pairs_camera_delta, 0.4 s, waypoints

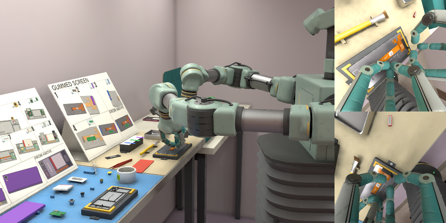R 61 95 1577, -13 96 24, 93 20 -31, 20, tips 0 -18 132, 15 9 132, -16 9 133. L 33 115 1497, 20 72 67, 28 -70 66, 3, tips 0 9 147, 8 -5 146, -8 -5 146. Camera 458, -1 -98 -20

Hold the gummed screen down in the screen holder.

R: position x=+0 y=+0 z=+0 grip=+1 thumb thumb_x=+0 thumb_y=+0 thumb_z=+0 index index_x=+0 index_y=+0 index_z=+0 middle middle_x=+0 middle_y=+1 middle_z=+0 | L: position x=+0 y=+8 z=+3 rotation rx=+0.1 ry=-0.2 rz=+0.1 grip=+1 thumb thumb_x=+0 thumb_y=+0 thumb_z=+0 index index_x=+0 index_y=+0 index_z=+0 middle middle_x=+0 middle_y=+0 middle_z=+0
